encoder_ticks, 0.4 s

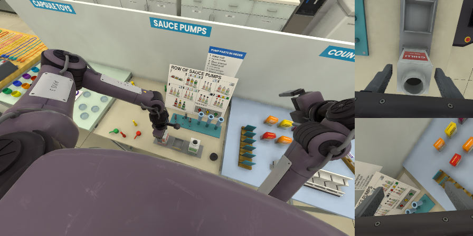R joints 6 -2 9 135 18 -101 23, 494 -289 1192, 64 0 -77, -58 -65 -49, 110. L joints 80 42 -123 105 -53 -17 59, 371 193 883, 0 0 -100, -100 0 0, 76. Torso joints 886. Base. Camera 119 21 1581, 47 15 -87, 31 -95 0
2119,2028,2148,3581,2253,893,2313,110,2955,2531,652,3245,1446,1850,2722,76,886,0,0,2048

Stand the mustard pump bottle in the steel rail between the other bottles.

2120,2029,2148,3582,2253,892,2313,110,2999,2558,662,3296,1404,1865,2751,76,886,0,0,2048
